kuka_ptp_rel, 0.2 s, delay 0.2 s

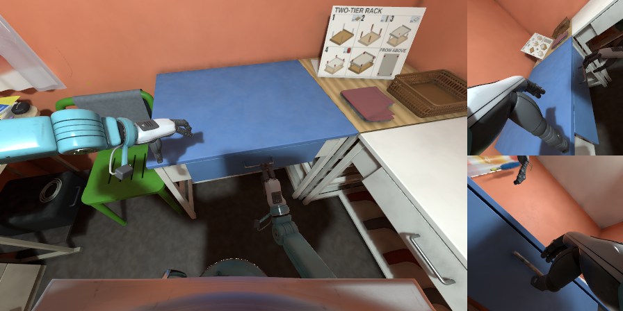R joints 2 4 -20 69 13 48 -11, 491 -116 708, 92 18 -35, 34 7 94, 43, tips 15 18 124, 21 76 125, 4 76 125. L joints 98 66 -105 130 45 -36 39, 474 172 897, 21 -8 -97, -69 69 -21, 96, tips 15 12 123, 22 -105 124, 4 -106 126. Torso joints 246. Base. Head 0 55. Camera 165 0 1289, 57 0 -82, 0 -100 0

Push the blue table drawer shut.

R: PTP_REL {A1 -4.86, A2 4.19, A3 0.34, A4 12.33, A5 0.82, A6 -11.02, A7 0.71}
R: GRIP(63.1)
R: SET_thumb({thumb_x 0.0, thumb_y -5.1, thumb_z 0.0})
R: SET_index({index_x 0.0, index_y 5.1, index_z 0.0})
R: SET_middle({middle_x 0.0, middle_y 5.4, middle_z 0.0})
L: GRIP(95.6)
